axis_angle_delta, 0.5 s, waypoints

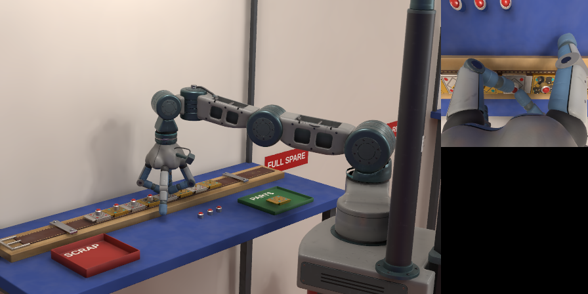R 633 -47 25, 0 0 -100, 88 47 0, 8, tips 0 -13 127, 108 0 150, 0 13 127, -109 0 150. Base. Camera -378 1567 703, 45 -85 -27, -88 -47 2

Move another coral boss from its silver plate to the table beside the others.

position: 0.0 0.0 1.9; rotation: 0.00 -1.00 -0.10 0.3; gripper: 0.0; thumb: 0.0 1.3 -1.2; index: -1.0 0.0 0.6; middle: 0.0 -1.7 -1.9; ring: 0.9 0.0 0.5
base: 0.0 0.0 0.0
